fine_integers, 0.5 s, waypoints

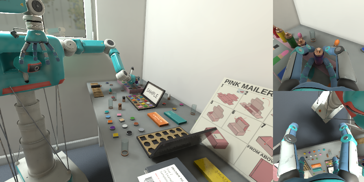R 289 26 307, 0 0 -100, 0 100 0, 126, tips 0 -73 123, 72 0 123, 0 72 123, -72 0 123. L 288 730 75, -7 92 -39, 69 33 64, 37, tips 0 24 123, 23 0 123, 0 -26 123, -28 0 123. Base. Camera 1032 -212 402, -58 74 -33, 78 63 4
28852,2610,30653,7,-31399,2,12610,0,-7255,12322,7237,0,12328,0,7237,12328,-7237,0,12328,28840,73041,7494,-8054,-21461,-13722,3687,0,2438,12300,2255,0,12273,0,-2589,12321,-2772,0,12281,0,0,0

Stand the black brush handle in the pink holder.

28850,2610,30654,8,-31406,0,12610,0,-7253,12323,7235,0,12329,0,7235,12329,-7235,0,12329,28847,73139,7563,-8054,-21460,-13722,5041,0,3167,12295,3195,0,12299,0,-3224,12347,-3207,0,12286,11,0,-3
